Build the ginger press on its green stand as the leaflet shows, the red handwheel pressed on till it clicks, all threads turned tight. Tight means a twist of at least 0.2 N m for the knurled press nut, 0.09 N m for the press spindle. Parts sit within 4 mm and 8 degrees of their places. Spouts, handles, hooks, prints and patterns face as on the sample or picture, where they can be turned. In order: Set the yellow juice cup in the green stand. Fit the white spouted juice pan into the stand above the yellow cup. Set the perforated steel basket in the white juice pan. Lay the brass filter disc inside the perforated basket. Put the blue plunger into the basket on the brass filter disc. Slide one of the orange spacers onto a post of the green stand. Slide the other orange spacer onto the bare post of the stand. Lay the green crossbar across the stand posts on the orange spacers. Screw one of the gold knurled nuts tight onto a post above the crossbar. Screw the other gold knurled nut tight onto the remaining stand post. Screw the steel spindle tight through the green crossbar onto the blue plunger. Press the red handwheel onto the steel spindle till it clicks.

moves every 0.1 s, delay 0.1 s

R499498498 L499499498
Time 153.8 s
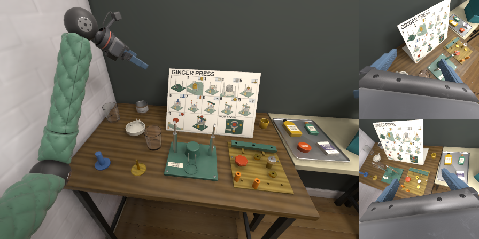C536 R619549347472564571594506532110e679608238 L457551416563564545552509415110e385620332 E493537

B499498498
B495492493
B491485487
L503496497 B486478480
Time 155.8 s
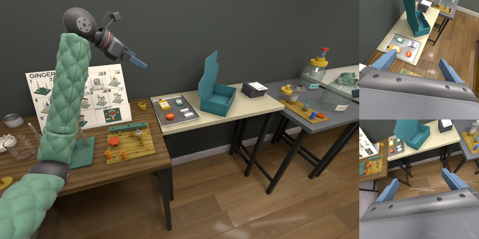C536 R618549347471564571594506532110e678607239 L456551417562564545552509415110e383620333 E493537

hold
hold
hold
hold
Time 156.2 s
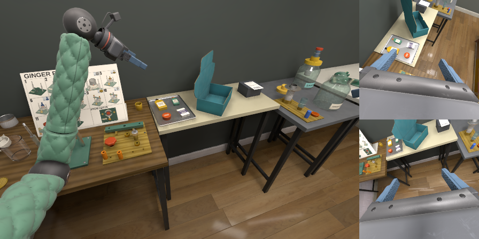C536 R619549347472565571594506532110e680607238 L457551417563564545552508415110e385620332 E493537

hold
hold
hold
hold
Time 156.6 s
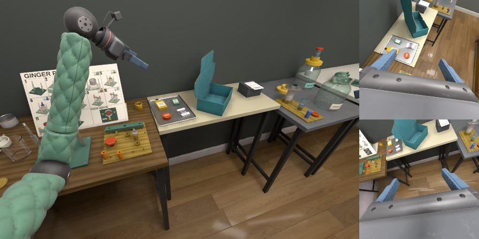C536 R619549347472564571594506532110e679608238 L457551416562564545552509415110e385620333 E493537

hold
hold
E508500
E531499
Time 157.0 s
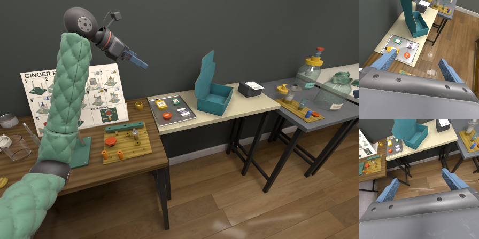C536 R620549346472564571595506532110e679608237 L458551416563564544551509415110e386620333 E494537

E564498
E597496
E619495
E627495
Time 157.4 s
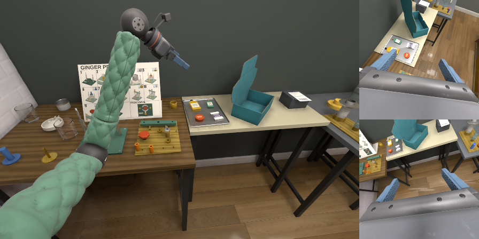C536 R652549297498564576600506498110e671608175 L524551418574564521520509402110e427620364 E513536

E619496
E593497
E558498
hold
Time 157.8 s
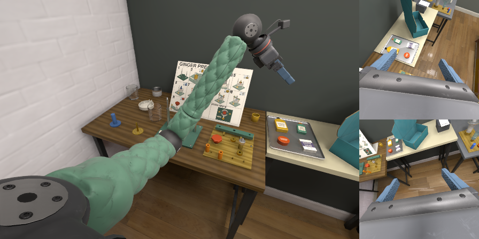C535 R666550224530564570589506456110e631608105 L601552388576564487476509403110e491620380 E539535

hold
hold
hold
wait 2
L501503500504500500500
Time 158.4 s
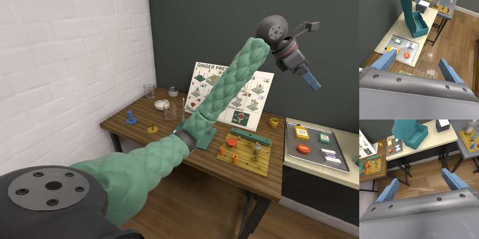C534 R666550218533564569588506452110e626608100 L607552384575564484473509404110e497620380 E541535

L505509501509501500500
L508517503515502501500
L510523506520503502500
L512529509526504504500
